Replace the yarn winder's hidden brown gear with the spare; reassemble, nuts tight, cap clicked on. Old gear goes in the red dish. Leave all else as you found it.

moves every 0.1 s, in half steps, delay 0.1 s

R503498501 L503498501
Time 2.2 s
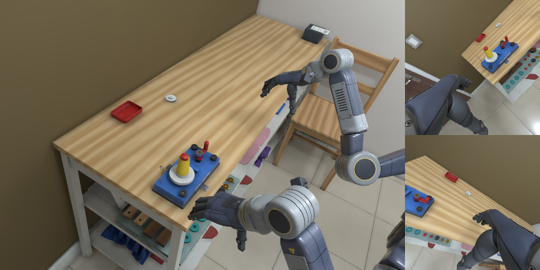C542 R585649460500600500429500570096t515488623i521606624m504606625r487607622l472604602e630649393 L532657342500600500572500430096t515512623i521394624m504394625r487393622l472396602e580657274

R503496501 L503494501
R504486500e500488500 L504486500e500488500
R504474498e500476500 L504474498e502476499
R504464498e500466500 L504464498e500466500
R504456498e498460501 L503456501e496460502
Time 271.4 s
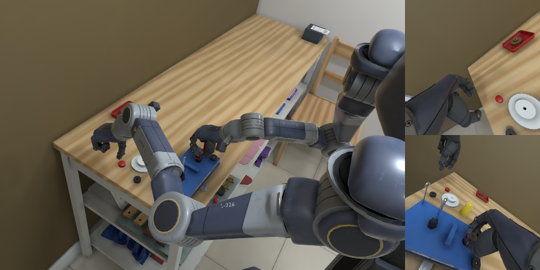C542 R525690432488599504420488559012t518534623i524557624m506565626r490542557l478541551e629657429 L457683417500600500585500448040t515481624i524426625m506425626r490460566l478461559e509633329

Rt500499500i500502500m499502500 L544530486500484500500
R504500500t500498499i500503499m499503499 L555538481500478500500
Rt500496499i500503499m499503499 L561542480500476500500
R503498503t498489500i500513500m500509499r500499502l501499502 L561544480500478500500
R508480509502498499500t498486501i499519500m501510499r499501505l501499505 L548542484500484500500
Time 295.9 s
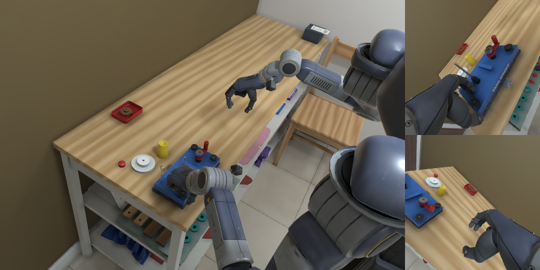C542 R557665470500600500407500537045t515517624i524577625m506577625r490540566l478539559e656632447 L513694395495600505552507415054t516488625i523419626m506418625r491460566l478461559e540656293

L492428506e458488520
L486412513497500499500e443480531
L485406515e433470537
L480410519500502500500e430464539
L465438535499502498500e432460544
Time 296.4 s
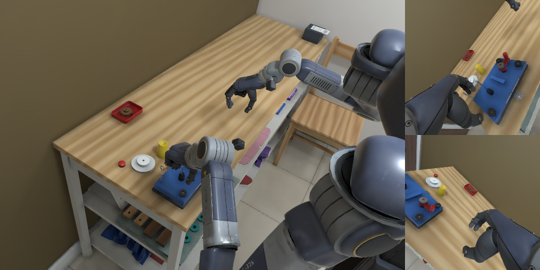C542 R557665470500600500407500537045t515517624i524577625m506577625r490540566l478539559e656632447 L509671399495600504551505414055t516488625i523419626m506418625r491460566l478461559e524650301

L450470552499502498500e439458552
L438494563499504498500
L433510568498504496500
L432520566
L435530562499502498500
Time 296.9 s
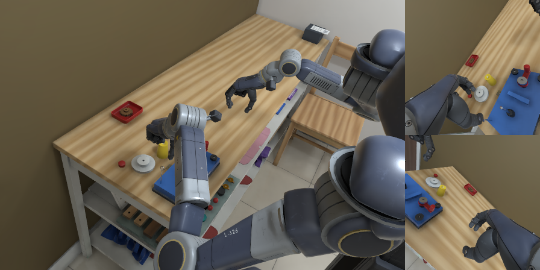C542 R557665470500600500407500537045t515517624i524577625m506577625r490540566l478539559e656632447 L493670417499600501549502413055t516488625i523419626m506418625r491460566l478461559e511639317

L449554548
L460578534500502500500e503494532
L466588528e507498532
L467586525e509498537
L477576516500500500500e511502532
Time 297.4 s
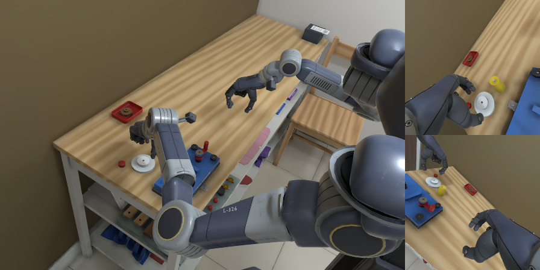C542 R557665470500600500407500537045t515517624i524577625m506577625r490540566l478539559e656632447 L481689429500600500547500412055t516488625i523419626m506418625r491460566l478461559e511636329

L484560509e511504526
L494534501e507504512
hold
L499502494
hold
